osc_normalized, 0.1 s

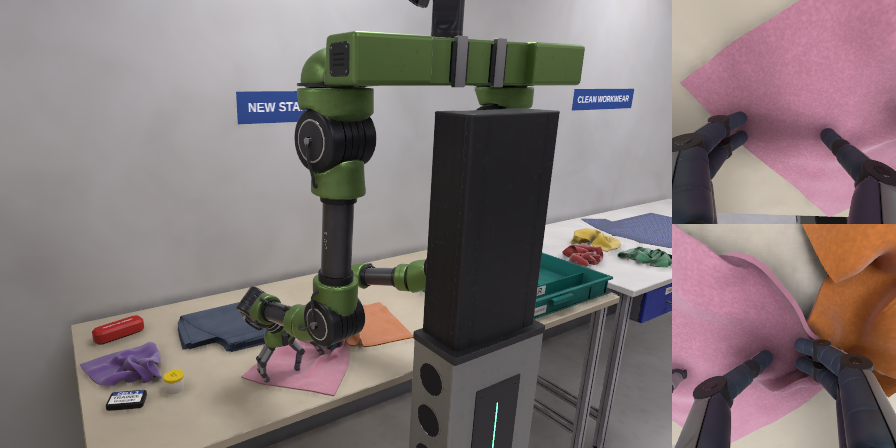R 449 36 19, 0 -1 -100, 22 -98 1, 23, tips 0 -21 145, 12 20 147, -12 20 146. L 409 207 19, 1 0 -100, -4 -100 0, 80, tips 0 49 145, 12 -48 146, -12 -47 146. Base. Camera -732 698 815, 83 -49 -28, -51 -86 0

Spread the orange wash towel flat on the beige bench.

[-0.042, 0.014, 0.000, -0.001, -0.001, -0.098, 0.61, 0.000, 0.000, 0.000, 0.000, 0.000, 0.000, 0.000, 0.000, 0.000, 0.026, 0.022, -0.002, 0.006, 0.012, -0.098, -0.27, 0.000, 0.000, 0.000, 0.000, 0.000, 0.000, 0.000, 0.000, 0.006, 0.000, 0.000, 0.000]
